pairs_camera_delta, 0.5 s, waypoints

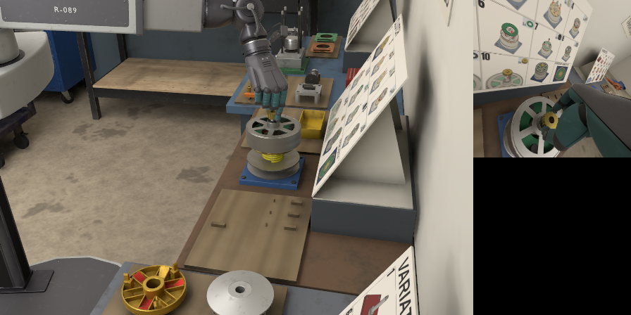R 86 -106 1173, 2 82 57, 39 52 -76, 6, tips 14 29 122, 15 68 123, 7 32 71, -8 28 65, -17 31 57. Base. Camera 660, -4 -87 -50

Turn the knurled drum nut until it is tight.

position x=-1 y=+1 z=-1 rotation rx=+2.9 ry=+55.8 rz=+32.9 grip=-6 thumb thumb_x=+4 thumb_y=+20 thumb_z=-8 index index_x=+4 index_y=-22 index_z=-6 middle middle_x=+0 middle_y=+0 middle_z=+0 ring ring_x=+0 ring_y=+1 ring_z=-2 little little_x=+0 little_y=+0 little_z=+1 | base forward=+0 left=+0 turn_left=+0.0
